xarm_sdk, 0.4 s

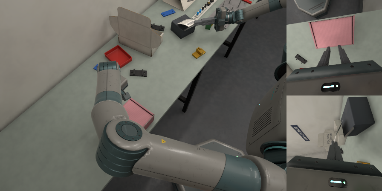R 514 -610 939, 87 48 -14, -22 13 -97, 0. L 661 108 972, 0 0 -100, 22 98 0, 34. Base. Camera 369 465 1825, 21 -47 -86, -91 -42 1
right.set_servo_cartesian([513.8, -610.0, 939.1, -98.1, 12.7, -63.0])
right.set_gripper_position(1)
left.set_servo_cartesian([661.0, 108.3, 971.8, 179.9, 0.0, 167.2])
left.set_gripper_position(227)
base.move(0.0, 0.0, 0.0)

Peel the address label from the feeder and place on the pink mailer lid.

right.set_servo_cartesian([519.9, -490.7, 942.7, -98.2, 12.7, -60.2])
right.set_gripper_position(0)
left.set_servo_cartesian([662.0, 107.9, 971.0, 179.8, -0.1, 167.2])
